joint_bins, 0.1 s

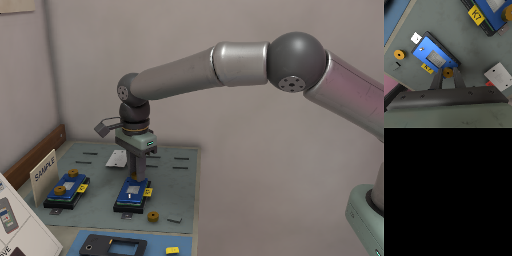R joints -19 59 -49 71 44 68 100, 679 -75 909, 0 0 -100, 75 -66 1, 24. Torso joints 515. Base. Camera 523 627 1337, 2 -92 -38, -100 -4 4

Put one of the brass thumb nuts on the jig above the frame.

126 131 122 127 134 132 170 38 128 128 128 128
